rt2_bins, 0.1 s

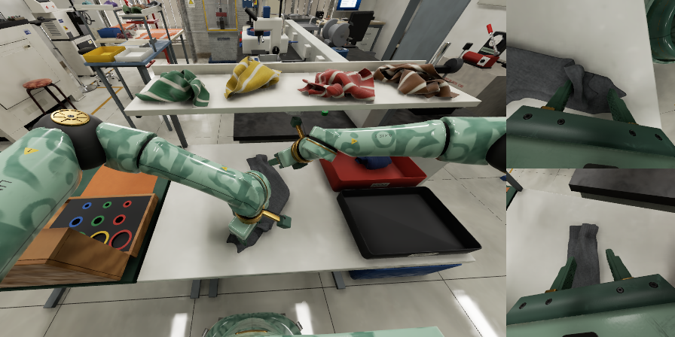R 587 -116 89, 55 33 -77, 50 -87 -1, 55. L 369 -8 15, 3 -2 -100, -80 61 -3, 64. Base. Head -3 48. Camera 172 -4 506, 67 -3 -74, -5 -100 0

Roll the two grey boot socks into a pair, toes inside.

0 128 128 128 128 128 128 127 128 127 128 128 128 128 106 128 128 128 128 128
